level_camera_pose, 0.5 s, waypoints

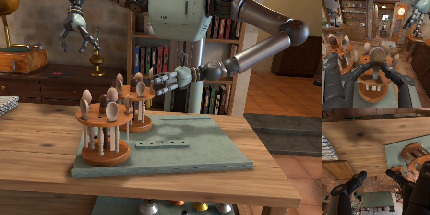R -363 169 1099, 2 90 -43, 100 -2 1, 44, tips 0 -32 144, 23 103 129, 0 30 147, -23 103 129. L -16 249 956, -98 16 -15, -15 -1 99, 18, tips 0 19 145, 23 -90 139, 0 -16 147, -23 -92 138. Base. Camera 451, 2 35 94, 100 -6 0
R409542525502590457600498501044t500500500i500500500m500500500r500500500 L496562489402516485485499599018t500500500i500500500m500500500r500500500 B500500500

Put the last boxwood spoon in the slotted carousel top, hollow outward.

Rt500499500 L496571489402516485485499599003t500496499i500501500m500506498r500496497
